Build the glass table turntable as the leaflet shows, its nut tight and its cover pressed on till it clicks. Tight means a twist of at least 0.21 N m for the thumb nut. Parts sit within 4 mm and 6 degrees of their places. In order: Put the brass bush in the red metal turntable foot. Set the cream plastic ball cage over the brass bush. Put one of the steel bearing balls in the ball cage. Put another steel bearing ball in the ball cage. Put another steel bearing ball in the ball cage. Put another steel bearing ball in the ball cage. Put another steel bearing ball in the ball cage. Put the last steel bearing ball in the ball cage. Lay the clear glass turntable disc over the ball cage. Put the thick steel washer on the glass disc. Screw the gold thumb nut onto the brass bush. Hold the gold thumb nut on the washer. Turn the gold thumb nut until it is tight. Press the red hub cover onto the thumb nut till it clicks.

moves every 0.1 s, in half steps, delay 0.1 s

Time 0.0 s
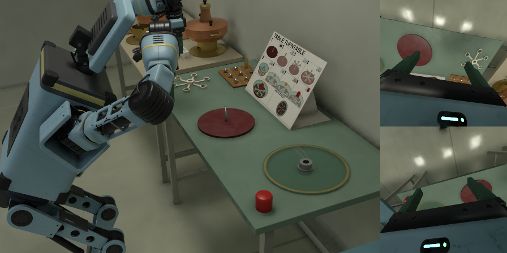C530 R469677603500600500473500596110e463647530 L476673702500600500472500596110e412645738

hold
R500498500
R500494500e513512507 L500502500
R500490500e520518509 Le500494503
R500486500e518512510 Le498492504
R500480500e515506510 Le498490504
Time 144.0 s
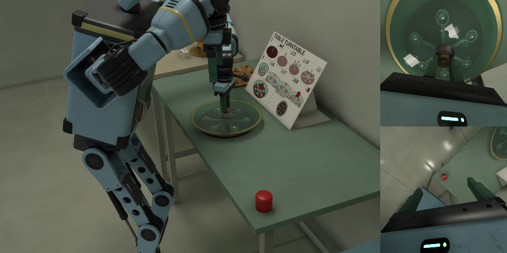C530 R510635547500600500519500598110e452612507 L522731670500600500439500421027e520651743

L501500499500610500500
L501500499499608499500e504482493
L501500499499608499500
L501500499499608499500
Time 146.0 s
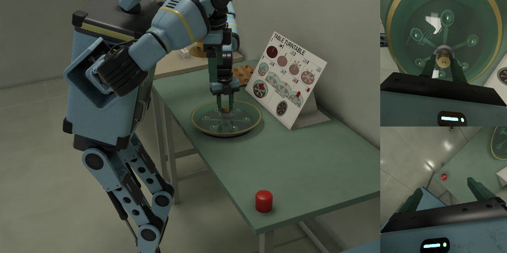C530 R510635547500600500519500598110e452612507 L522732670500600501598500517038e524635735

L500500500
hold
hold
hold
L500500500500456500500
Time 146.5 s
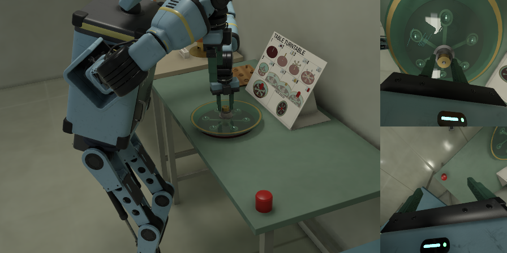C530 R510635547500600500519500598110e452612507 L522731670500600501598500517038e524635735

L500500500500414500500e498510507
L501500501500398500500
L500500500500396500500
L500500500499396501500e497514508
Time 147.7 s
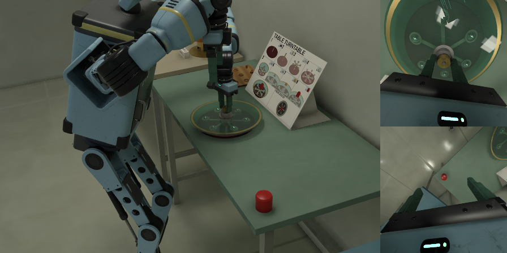C530 R510635547500600500519500598110e452612507 L522731670500600500429500570038e522644740

L500500500500398500500
L500502500500396500500e497514506
L501500499500404500500
L500500500500440500500
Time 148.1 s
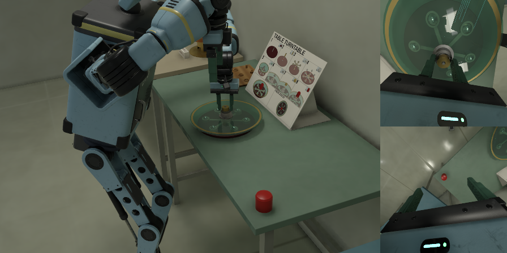C530 R510635547500600500519500598110e452612507 L522731670500600501400500500038e521647741

hold
hold
L500500500500500500462
hold
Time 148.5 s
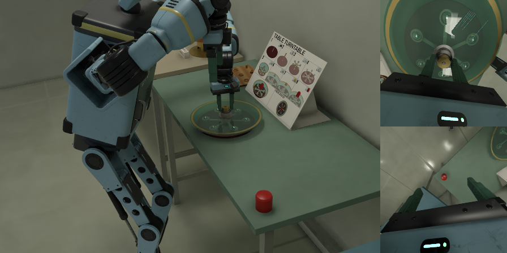C530 R510635547500600500519500598110e452612507 L522732670500600501401500483038e521648742

hold
hold
hold
hold
L500500500499540499500
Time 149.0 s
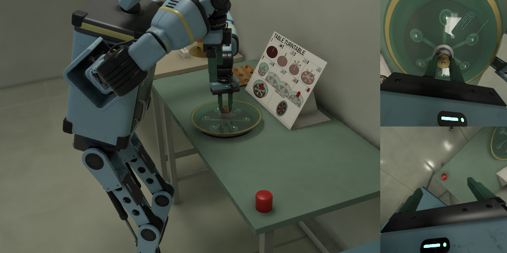C530 R510635547500600500519500598110e452612507 L522732670500600501402500483028e521648742

L500500500499582499500e504484496
L500500500500596500500
L500500500501596499500
L500500500500596500500
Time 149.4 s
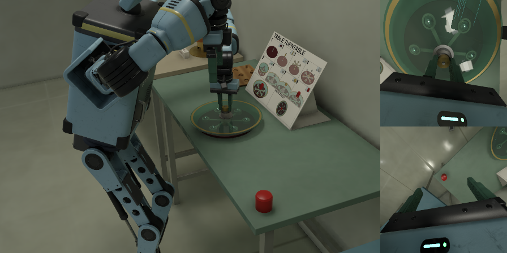C530 R510635547500600500519500598110e452613507 L522732670500600500412500547028e522645741

L500500500500596500500e503482492
L501500499500596500500
L501500499500596500500
L501500499500596500500e504484493
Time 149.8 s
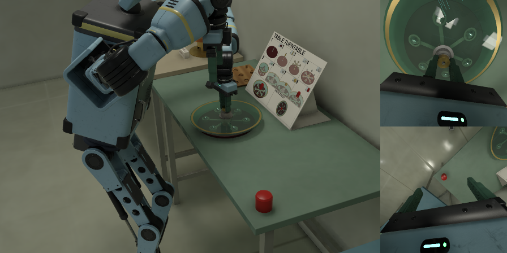C530 R510635547500600500519500598110e452612507 L522732670500600500466500594027e522642739

L501500499499596499500
L501500499499596499500
L501500499499596499500e503484492
L501500499499596499500
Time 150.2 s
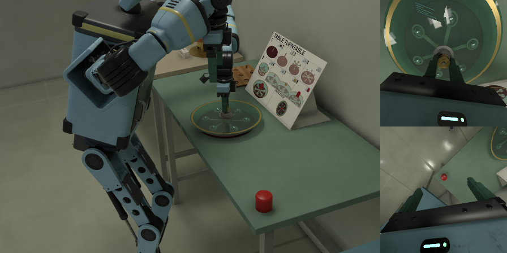C530 R510635547500600500519500598110e452613507 L522732670500600501537500593027e523639737

L501500499499588499500
L501500499499556499500
hold
hold
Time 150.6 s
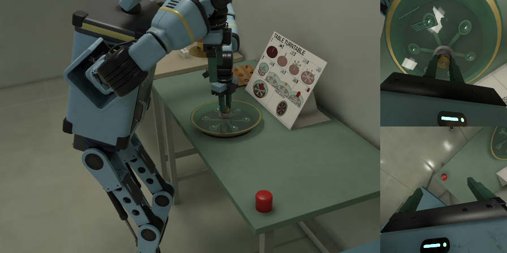C530 R510635547500600500519500598110e452613507 L522732670500600501571500570027e523637737

L500500497499502499500
L500500497499506499500
L500500497499524499500
L500500497499540499500
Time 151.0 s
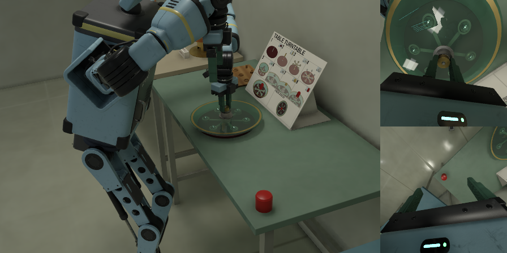C530 R510635547500600500519500598110e452613507 L522732670500600501576500565027e524637736

L500500497499532499500
hold
hold
L500500497499504499521
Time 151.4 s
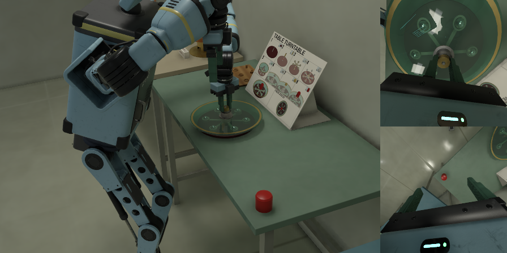C530 R510635547500600500519500598110e452613507 L522732670500600501584500555027e524637736

hold
hold
hold
hold
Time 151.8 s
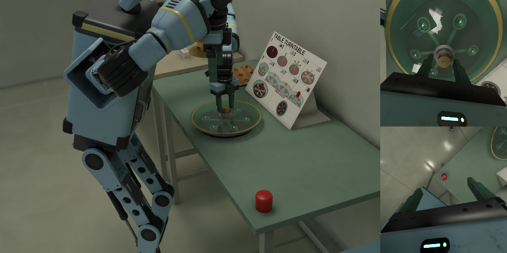C530 R510635547500600500519500598110e452613507 L522732670500600500584500554048e524637736

hold
hold
L500482500e497482500
L500464500
L500460500
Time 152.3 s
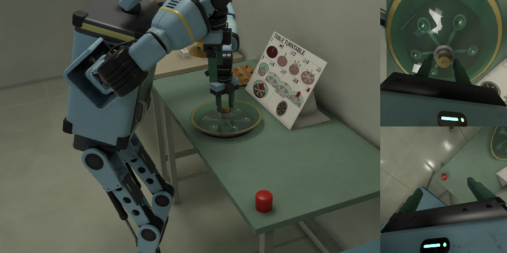C530 R510635547500600500519500598110e452612507 L522729670500600500585500553048e523633737

L499468501
L500480500
hold
hold
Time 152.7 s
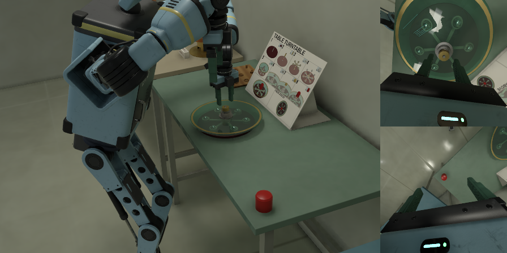C530 R510635547500600500519500598110e452612507 L522723670500600500585500553048e522631738

hold
B500499500
B501496500
L500500500 B502491500
B502487500
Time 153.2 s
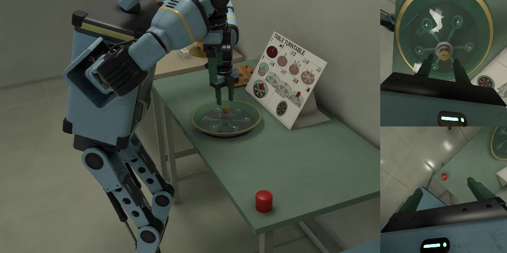C530 R510635546500600500519500598110e452612506 L522723669500600500584500553048e522631736

B503483500
B504479500
B505475500
B505472500
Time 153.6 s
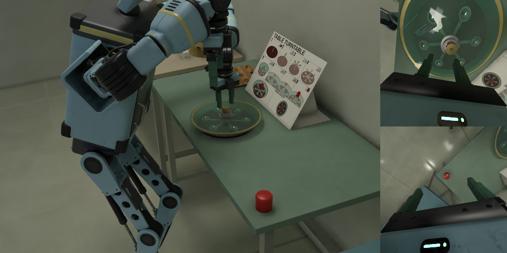C530 R510635538500600500519500598110e452612496 L522723661500600500584500553048e522631727

B505469500
B506467500
B506465500
B506464500
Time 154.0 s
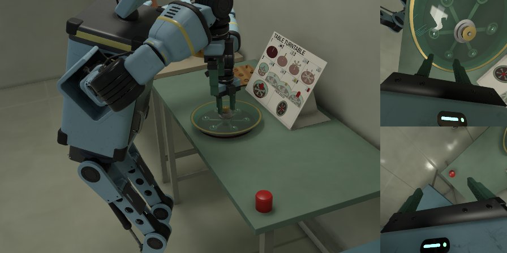C530 R509635523500600500519500598110e451612482 L521723646500600500584500553048e522631712

B507463500
B507463500
B507463500
B507464500
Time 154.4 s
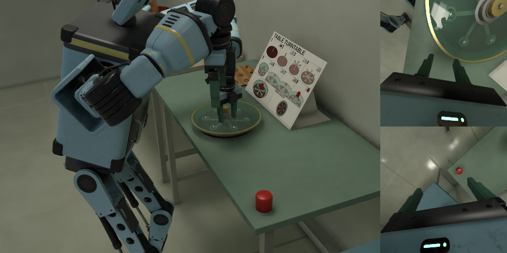C530 R510635507500600500519500598110e451612465 L522723630500600500584500553048e522631696

B506465500
B506467500
B505470500
B505472500
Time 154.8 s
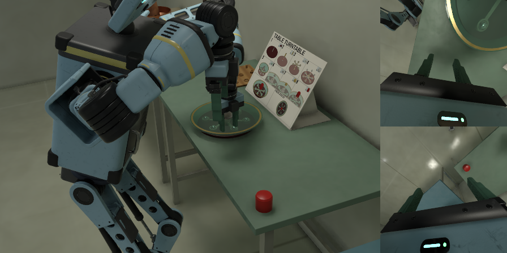C530 R509635491500600500519500598110e451612450 L521723614500600500584500553048e522631681

B505475500
B504479500
B503483500
B502487500
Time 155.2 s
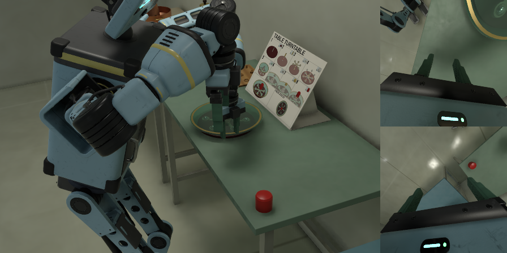C530 R510635480500600500519500598110e451612441 L521723603500600500584500553048e522631671

B502491500
B501495500
hold
hold
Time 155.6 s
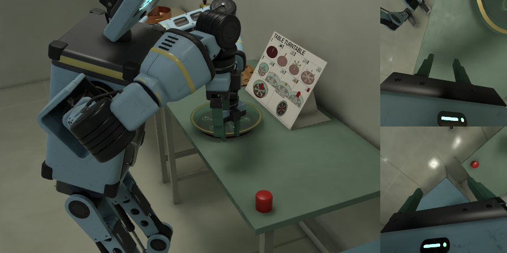C530 R509635477500600500519500598110e451612438 L521723600500600500584500553048e522631668

L500500500
L505500487500492500500
L509502472500484500504
L512502458500476500500
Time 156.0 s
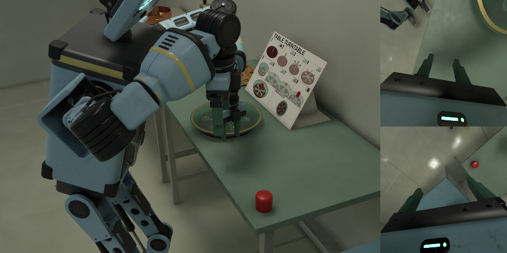C530 R509635478500600500519500598110e451612438 L522723599500600500582500557049e523632666

L515504449500470500503
L518504444500466500500
L520504442500464500504
L518502441500464500500
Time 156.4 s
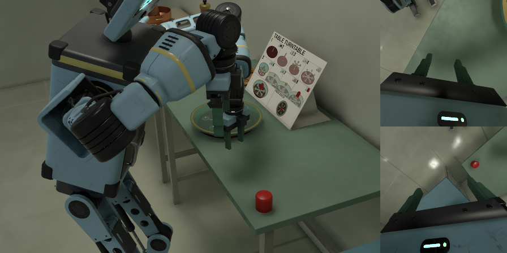C530 R509635477500600500519500598110e451612438 L526724587500600500567500575059e527634654

L518504441499466501503e513506444
L520504440497466500500
L518504441499464499503
L518504441500464500500
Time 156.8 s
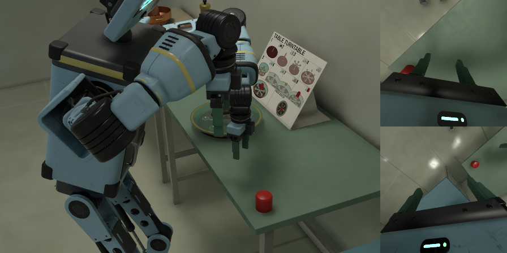C530 R509635477500600500519500598110e451612438 L530725574500600500544500590065e529636642

L520504442500466500503
L520504442500466500500
L518502441500466500503
L520502440500464500500
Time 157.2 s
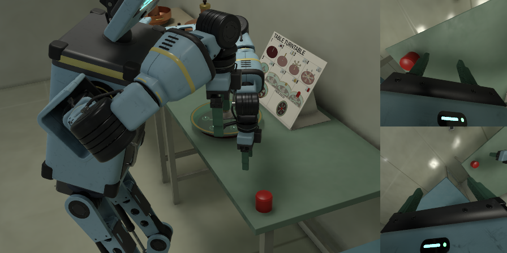C530 R509635477500600500519500598110e451612438 L534726561500600500519500598071e530639630

L520504440499464499503
L518504441499466499500
L520504442500466500503
L518504444500466500500
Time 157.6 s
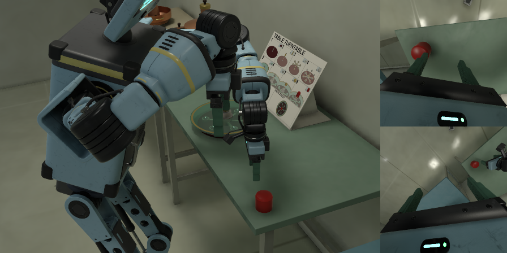C530 R509635477500600500519500598110e451612438 L538726548500600500492500600077e528642617

L515504447499470499500
L514502459499476499500
L509502475500484500500
L505500487500492500500
